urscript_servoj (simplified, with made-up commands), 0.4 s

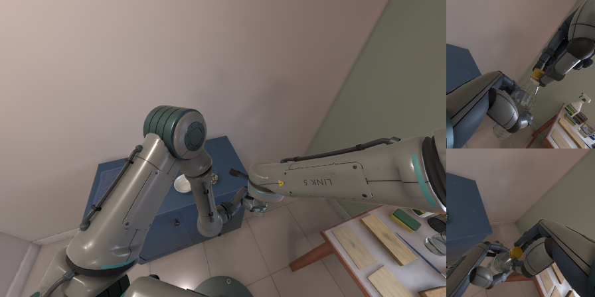R joints 158 6 39 130 83 55 -76, 439 -49 246, 0 -1 -100, 94 -34 0, 21, tips 13 26 122, 24 64 123, 6 62 123, -9 31 78, -18 32 70. L joints 121 -8 16 128 -51 93 39, 438 -58 164, 17 -94 -31, -98 -17 0, 39, tips 16 -19 122, 21 -74 123, 4 -72 123, -13 -73 119, -27 -70 108. Torso joints 833. Camera 129 20 725, 69 17 -71, 25 -97 0
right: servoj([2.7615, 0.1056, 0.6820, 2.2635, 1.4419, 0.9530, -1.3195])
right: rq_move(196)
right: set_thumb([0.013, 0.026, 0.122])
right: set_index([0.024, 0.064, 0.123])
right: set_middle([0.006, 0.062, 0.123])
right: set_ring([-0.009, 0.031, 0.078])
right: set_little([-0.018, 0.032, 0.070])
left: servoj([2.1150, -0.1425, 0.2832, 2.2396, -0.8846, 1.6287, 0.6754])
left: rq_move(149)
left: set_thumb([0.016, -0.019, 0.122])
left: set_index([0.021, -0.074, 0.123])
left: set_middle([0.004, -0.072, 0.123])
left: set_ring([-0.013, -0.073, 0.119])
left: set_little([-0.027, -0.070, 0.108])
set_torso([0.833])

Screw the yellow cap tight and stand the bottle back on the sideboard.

right: servoj([2.7612, 0.1050, 0.6819, 2.2633, 1.4415, 0.9529, -1.3184])
right: rq_move(249)
right: set_thumb([0.018, 0.058, 0.109])
right: set_index([0.022, 0.049, 0.119])
right: set_middle([0.005, 0.048, 0.117])
right: set_ring([-0.008, 0.031, 0.074])
right: set_little([-0.017, 0.031, 0.067])
left: servoj([2.1175, -0.1428, 0.2841, 2.2424, -0.8831, 1.6298, 0.6734])
left: rq_move(189)
left: set_thumb([0.017, -0.051, 0.112])
left: set_index([0.021, -0.065, 0.122])
left: set_middle([0.005, -0.057, 0.118])
left: set_ring([-0.011, -0.069, 0.119])
